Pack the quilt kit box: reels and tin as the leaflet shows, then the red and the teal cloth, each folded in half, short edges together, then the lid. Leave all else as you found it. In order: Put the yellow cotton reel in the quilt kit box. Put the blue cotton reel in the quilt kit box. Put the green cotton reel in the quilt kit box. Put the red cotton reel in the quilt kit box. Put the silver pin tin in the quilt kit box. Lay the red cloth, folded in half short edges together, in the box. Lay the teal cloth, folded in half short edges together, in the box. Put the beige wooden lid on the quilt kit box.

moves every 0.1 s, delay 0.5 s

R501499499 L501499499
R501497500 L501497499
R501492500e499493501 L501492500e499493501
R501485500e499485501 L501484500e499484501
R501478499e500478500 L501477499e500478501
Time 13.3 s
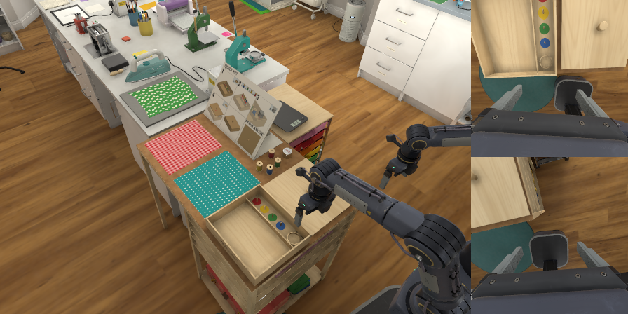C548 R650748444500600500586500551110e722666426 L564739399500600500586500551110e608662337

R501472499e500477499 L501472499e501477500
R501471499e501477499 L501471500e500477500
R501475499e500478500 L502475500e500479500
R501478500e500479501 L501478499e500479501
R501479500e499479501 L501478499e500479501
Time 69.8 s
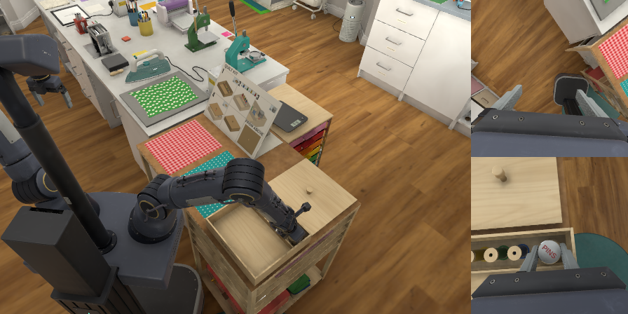C548 R556778406534591526562500421042e508657369 L318710509500600500599500488110e317631430

R501507499
R501508499
R500508499
R501507499
R501507499
R501508499
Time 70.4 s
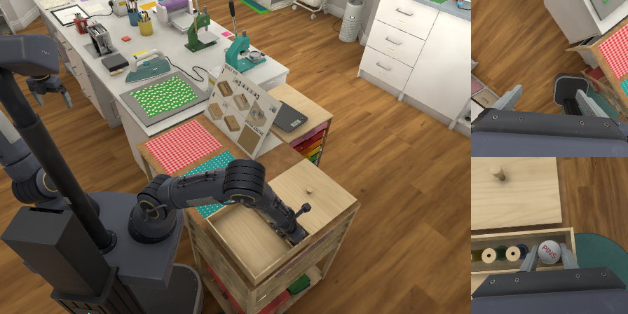C548 R556779406533591526562500421042e509658369 L319710509500600500599500488110e317631430

R500507499
hold
R501501498 L501501498
hold
hold
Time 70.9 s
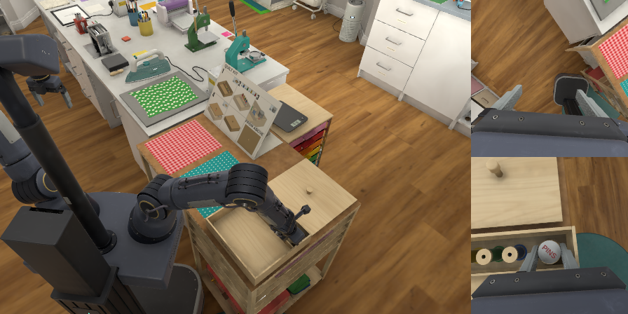C548 R556783406533591526562500421042e510661368 L319710509500600500599500488110e317631430

R501502499
hold
hold
R501502499501500500515
R501502499501500500506
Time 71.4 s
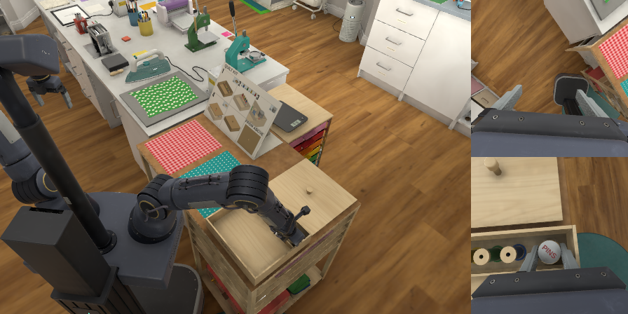C548 R556783405533591526562500421042e510661368 L318710509500600500599500488110e317631430

hold
hold
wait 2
R501496499 L501502497500502500460
R501482499499500501500 L498510493500509500460
R500468499498499502500 L494518490501516500460
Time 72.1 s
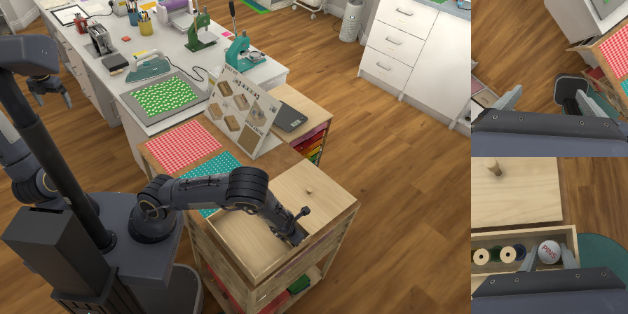C548 R556783405534590527562500421048e510662367 L318710509500600500599500488110e317631429

R497459500494496507500 L491522488501519501500
R491457501490494512500 L492523488501520501500
R482461507488493514500 L493523488500520501460
R470471511487493514500 L493523488500520500460
R460485515486493514500 L492522487501520500500
R456495518487492513500 L492522487501520500500
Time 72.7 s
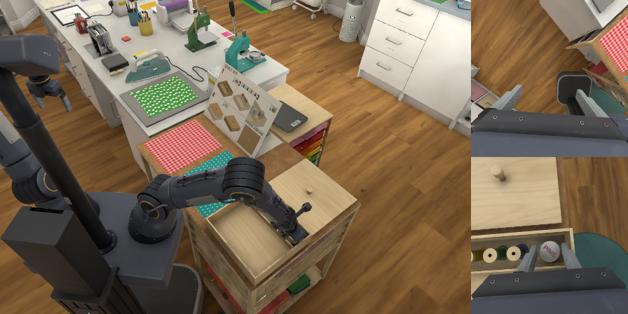C548 R556774406531592525563500422048e505650376 L316715507500600500596500473102e316631428

R454499522491489509500 L492522488501520501500
R453499524495486505500 L492523488500520501500
R451499526498483502500 L492523488500520501500
R451499527500482501500 L492523487501520500500
R452499528501482500500 L493522487501520500500
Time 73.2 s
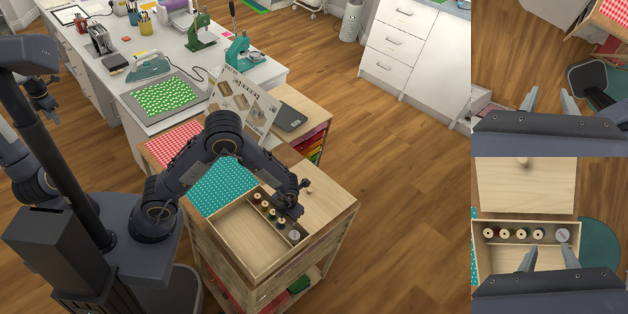C548 R541759412507600506572499431048e494639395 L312727501500600501581501441040e314631427

R452499528501483500500 L493522487501520501500
R452499528500483500500 L493523488500520501500
R453499527500483501500 L492523488500520501500
R452499528500482501500 L492523488501520500500
R452498527500482501500 L492522488501520500500
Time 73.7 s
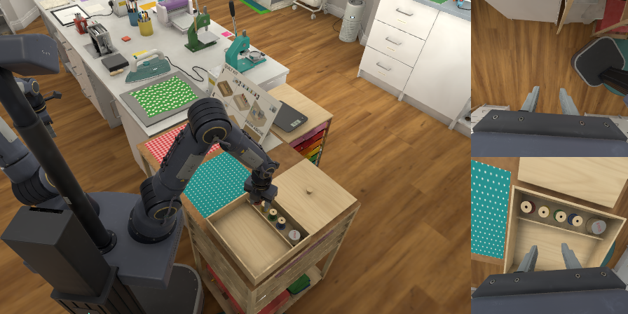C548 R517757425501600500588499452048e484633397 L307738496500600502555502416040e312633427

R452499526501483500500 L492523488501519501500
R450499525501482500500e506505522 L492523488500520501500
R450500524501482500500 L493522488500520501500
R449500523500483501500 L494519489501517500500
R449500523500483501500 L497511493501510500500
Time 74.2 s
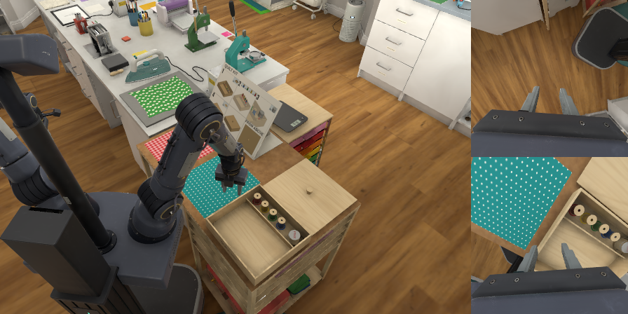C548 R491756440501600500598499481048e481631398 L302750490500600503522503402040e309635430

R448500522500482501500
R449501519501482500500
R446502518501482500500
R447502517500483500500
R446502516500483501500
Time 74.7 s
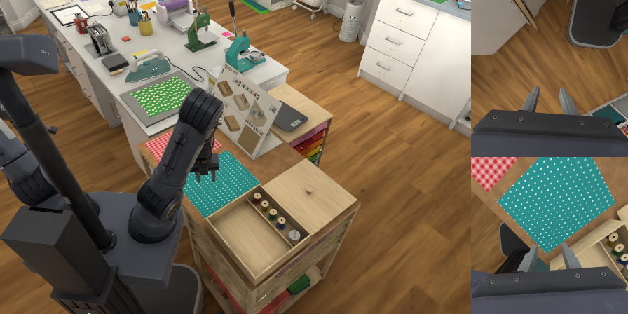C548 R464755454502600501599498512048e482633409 L298761485501600504489504401040e305638433

R446503514500483501500e476518552
R446503512500483500500e472520550
R445503512501482500500e467521548 L501501498
R445503511501482500500
R445504509500483500500
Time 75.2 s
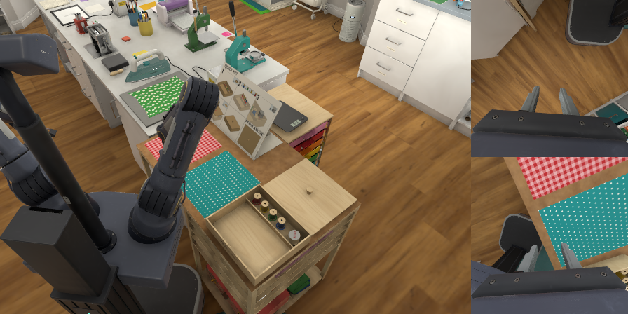C548 R437756464502600502591497542048e476637429 L298761485501600504488504401040e305638433

R444505508500483500500
R445505507500482501500
R444504507501482501500
R444504507501483500500
R444504507501483500500e453532525
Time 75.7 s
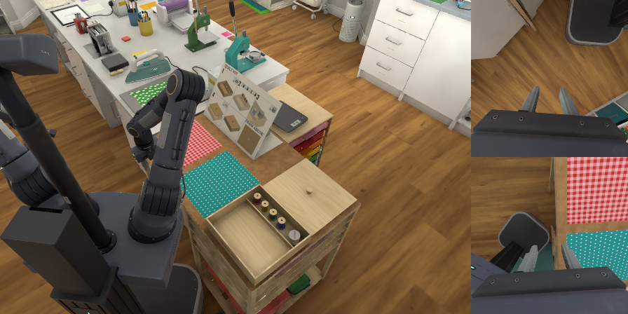C548 R408757470502600503573497568048e461645448 L298761485501600504488504401040e305638433

R444505507500482500500
R446505508500483500500
R444504507501482500500
R447504506501483501500
R453504505501485501500
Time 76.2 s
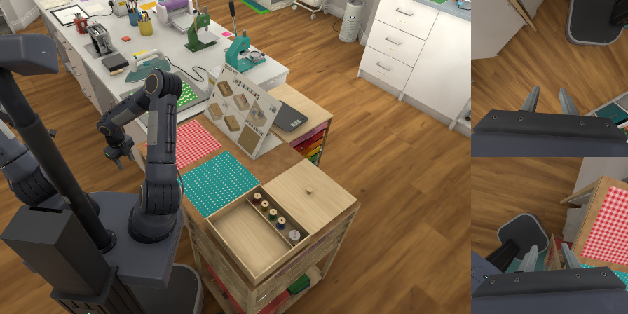C548 R379759475502600503549496587048e441654459 L298761485501600504488504401040e305638433

R464503505500489500500
R480502502500494500500
hold
hold
R502500499501500501500
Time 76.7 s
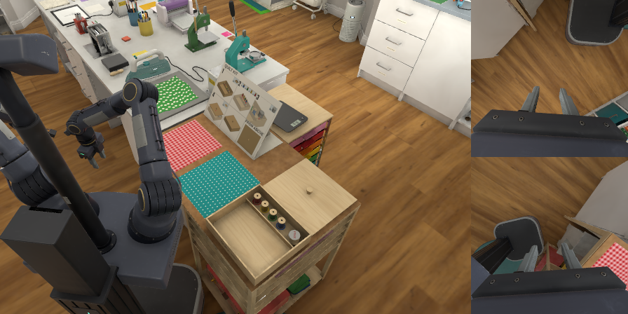C548 R350761479501600503520497598048e420667463 L298761485501600504488504401040e305638433

L501500499
hold
hold
hold
L502500498
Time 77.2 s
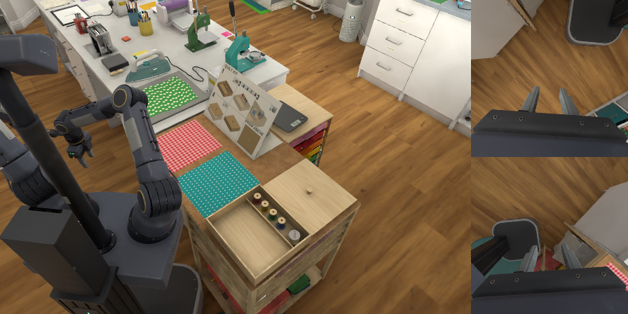C548 R343762480501600503512497599048e415669463 L298761485501600504488504401040e305638433

L503500497
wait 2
L501500499
R501500498
B500500496
B500501488
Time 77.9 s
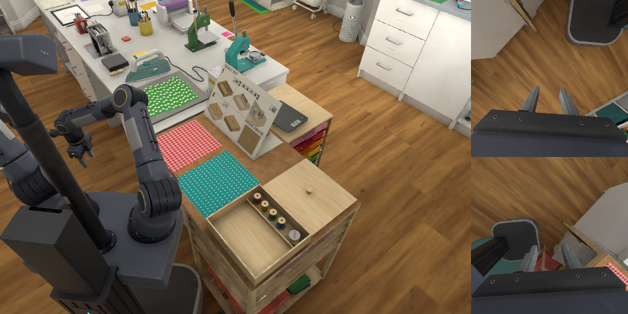C548 R343762480501600504512496599048e416669463 L299761484501600504488504401040e305638433

B501502476
B501502464
B502502452
B502503442
B502504433
B502504428
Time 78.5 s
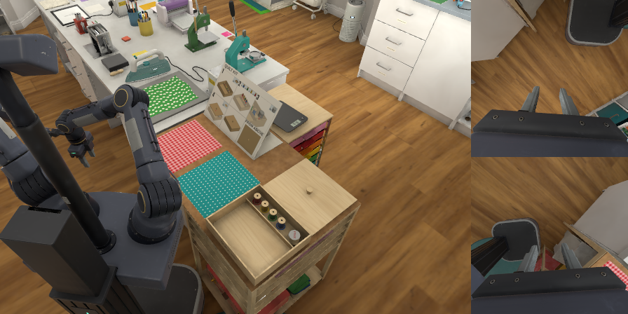C548 R346761482501600504515496599048e418669462 L302761488501600504485504401040e306638436

B503504424
B503505419
B503505418
B503505416
B503504420
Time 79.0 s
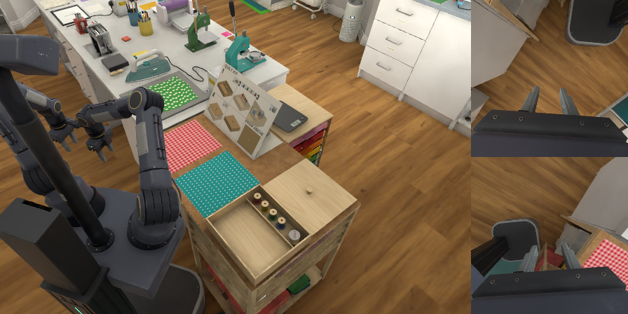C548 R366762491502600503536496593048e432669457 L324761506502600503465504406040e318638454

B503504425
B502504428
B502503436
B502502446
B501501456
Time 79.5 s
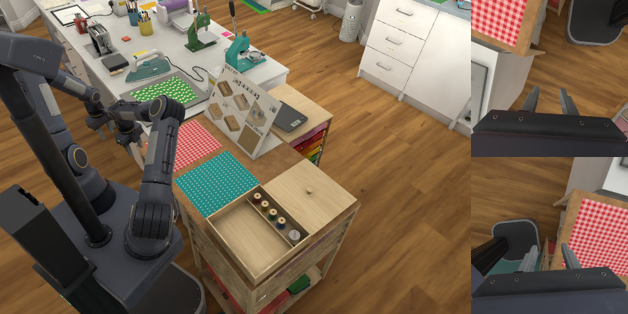C548 R395762496502600503561496579048e449669444 L359761522502600503440504420040e338638474

B501500465
B500499476
B500498489
hold
hold
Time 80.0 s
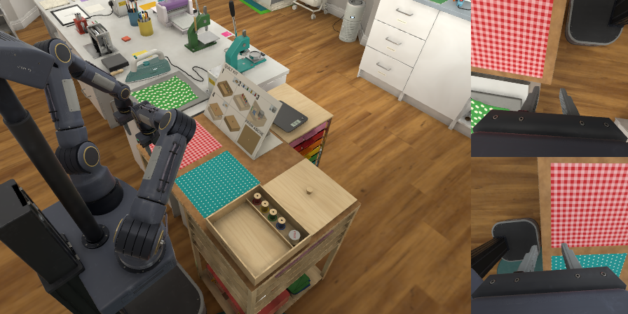C548 R415761495503600502576496565048e458672435 L386761528503600502424504435040e358640488

hold
hold
hold
R502512499 L502512500
R502524500500500500493 L502524501
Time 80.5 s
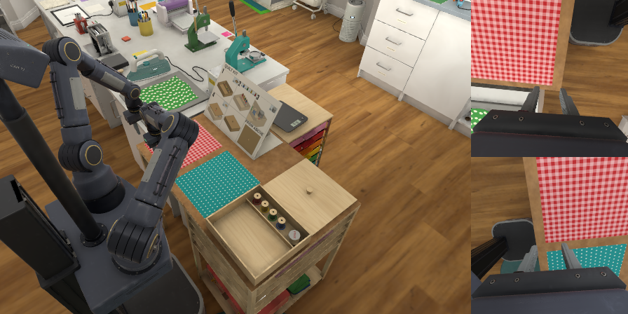C548 R421761493503600502579496561048e461671431 L393761527503600502421504438040e363640490

R502537500 L502537502
R501543501 L502543502
R501542500 L502542501
R501535500 L502536501
R502526499 L502527500
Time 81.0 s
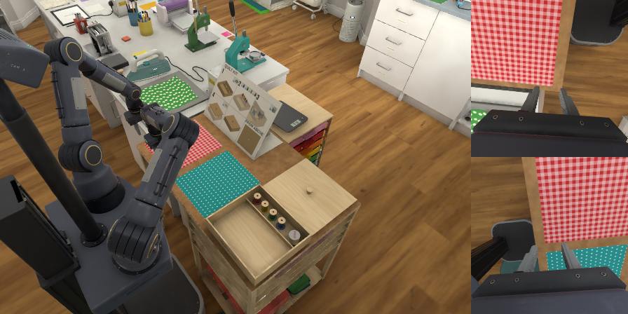C548 R421766493503600502579496561048e461674432 L393765528503600502421504438040e365642493

R502519500500500501500 L501519500
R501510500 L502510500
R501505500
hold
L501501499
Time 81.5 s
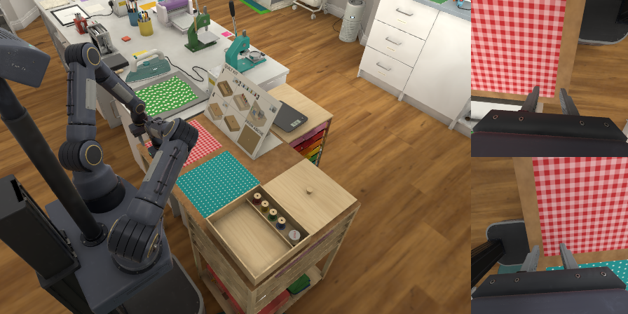C548 R421784494503600502579496562041e459684437 L393784529503600502422504438040e372654505

hold
hold
R502501500 L503501500
R504501500 L504502500
hold
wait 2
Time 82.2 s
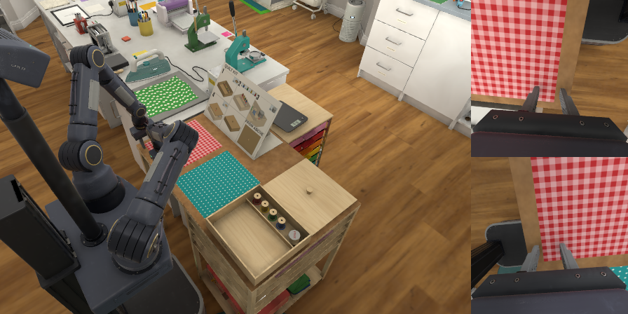C548 R421787494503600502579497562041e459685437 L393786529503600502422504438040e373655506

R501502499 L502503499
R501508498 L503508498
R501514497 L503513498
R501513497 L502512498
R501510498
R501509498 L502507499
